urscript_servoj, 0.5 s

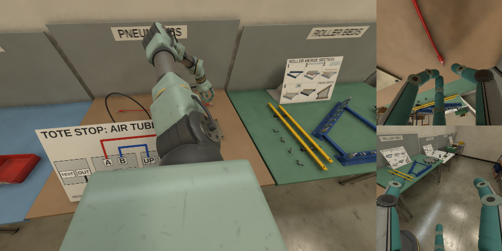R joints 101 114 -55 137 -78 62 -77, 316 -361 448, 83 43 -35, 29 -87 -40, 142, tips 0 -82 147, 71 41 147, -71 41 147. L joints 45 110 -91 79 -47 41 27, 222 746 63, 41 2 -91, -12 99 -3, 19, tips 0 36 147, 7 -4 147, -8 -4 147. Torso joints 398. Base. Head 85 49. Camera 26 79 579, 6 65 -76, 100 -9 0
servoj([1.7544, 1.9826, -0.9532, 2.3855, -1.3661, 1.0801, -1.3399]) # right
rq_move(0) # right
set_thumb([0.000, -0.082, 0.147]) # right
set_index([0.071, 0.041, 0.147]) # right
set_middle([-0.071, 0.041, 0.147]) # right
servoj([0.7808, 1.9163, -1.5806, 1.3731, -0.8263, 0.7188, 0.4755]) # left
rq_move(221) # left
set_thumb([0.000, 0.036, 0.147]) # left
set_index([0.007, -0.004, 0.147]) # left
set_middle([-0.008, -0.004, 0.147]) # left
set_torso([0.398])
set_base([0.000, 0.000, 0.0000])
set_head([1.4836, 0.8564])

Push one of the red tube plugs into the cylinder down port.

servoj([1.7544, 1.9828, -0.9520, 2.3848, -1.3649, 1.0817, -1.3409]) # right
servoj([0.8633, 1.8479, -1.6993, 1.2872, -0.7552, 0.7414, 0.2990]) # left
rq_move(222) # left
set_thumb([0.000, 0.036, 0.146]) # left
set_index([0.006, -0.004, 0.147]) # left
set_middle([-0.007, -0.004, 0.147]) # left
